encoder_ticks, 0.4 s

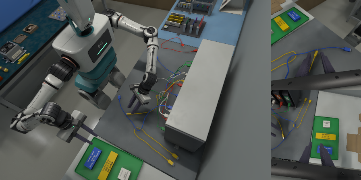R joints 146 104 -114 125 90 -104 23, 347 -450 213, 34 0 -94, 0 -100 0, 30. L joints 83 -1 -94 69 115 -64 -62, 397 -180 60, -31 -48 -82, -84 55 0, 37. Torso joints 321. Base. Camera 712 -481 968, -33 41 -85, 88 46 -13
3714,3233,750,3475,3071,865,2309,30,2992,2040,978,2830,3361,1315,1345,37,321,0,0,2048

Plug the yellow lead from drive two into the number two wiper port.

3713,3233,750,3475,3072,865,2310,30,2917,2032,988,2788,3359,1341,1283,37,321,0,0,2048
